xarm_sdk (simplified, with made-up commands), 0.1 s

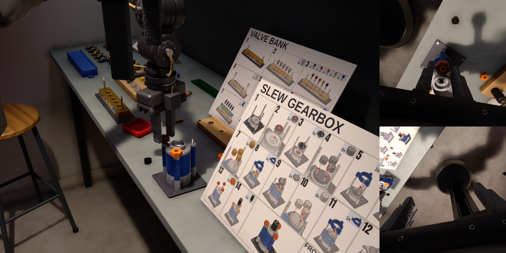R 367 -19 444, 0 0 -100, -25 -97 0, 110. L 392 388 120, 1 0 -100, 74 67 1, 31. Camera 385 -447 567, 7 89 -46, 100 -9 -1
right.set_servo_cartesian([366.8, -19.1, 444.0, -180.0, 0.2, -14.5])
right.set_gripper_position(850)
left.set_servo_cartesian([392.2, 388.2, 120.4, 179.7, 0.3, 132.0])
left.set_gripper_position(237)

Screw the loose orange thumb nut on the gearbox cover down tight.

right.set_servo_cartesian([366.6, -18.7, 444.0, -180.0, 0.2, -14.5])
left.set_servo_cartesian([391.9, 388.8, 120.3, 179.9, 0.1, 158.4])
